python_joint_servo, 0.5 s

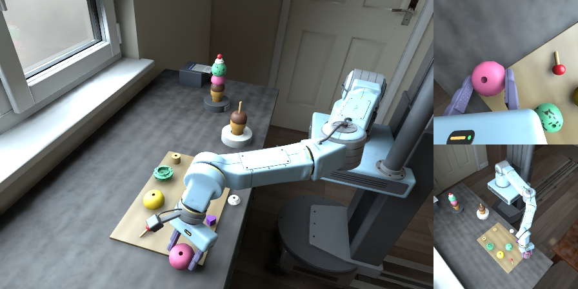R joints -82 87 -82 55 77 72 114, 476 653 798, 26 38 -89, 92 -38 11, 55. Torso joints 460. Camera 302 1021 1398, 19 -78 -60, -96 -28 6
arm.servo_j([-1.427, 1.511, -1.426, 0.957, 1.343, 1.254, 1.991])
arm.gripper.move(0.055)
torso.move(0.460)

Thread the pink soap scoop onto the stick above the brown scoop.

arm.servo_j([-1.561, 1.352, -1.375, 1.477, 1.428, 1.296, 1.549])
arm.gripper.move(0.052)
